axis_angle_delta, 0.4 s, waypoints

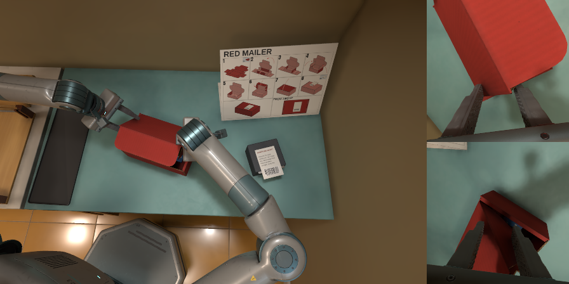R 624 -107 942, 18 27 -95, -86 -43 -29, 49. L 597 119 939, 24 -22 -95, -93 23 -28, 53. Base. Camera 394 -320 1759, 31 15 -94, 44 -90 0

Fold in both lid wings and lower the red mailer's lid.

right position: -0.3 -0.5 -1.8; rotation: -0.53 0.85 -0.03 0.6; gripper: 5.2
left position: -0.4 0.3 -1.6; rotation: 0.20 0.98 -0.03 0.4; gripper: 5.2
base: 0.0 0.0 0.0
